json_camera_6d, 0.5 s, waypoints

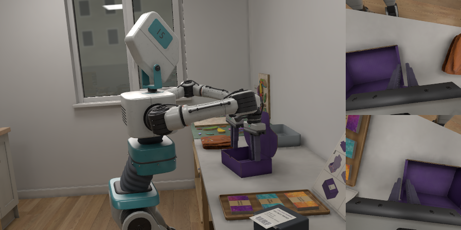R 384 198 1488, 9 99 12, -22 -10 97, 18. L 327 162 1719, 4 96 28, -24 -27 93, 18. Base. Camera 559, -7 -98 -17
{"right": {"position": [0.384, 0.198, 1.488], "rotation": [-0.971, 0.110, -0.211, -0.222, -0.101, 0.970], "gripper": 0.018}, "left": {"position": [0.327, 0.162, 1.719], "rotation": [-0.970, 0.105, -0.219, -0.240, -0.266, 0.934], "gripper": 0.018}, "base": [0.000, 0.000, 0.000]}

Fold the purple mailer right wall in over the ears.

{"right": {"position": [0.388, 0.211, 1.481], "rotation": [-0.972, 0.106, -0.211, -0.215, -0.024, 0.976], "gripper": 0.018}, "left": {"position": [0.329, 0.173, 1.722], "rotation": [-0.970, 0.102, -0.220, -0.240, -0.268, 0.933], "gripper": 0.018}, "base": [0.000, 0.000, 0.000]}
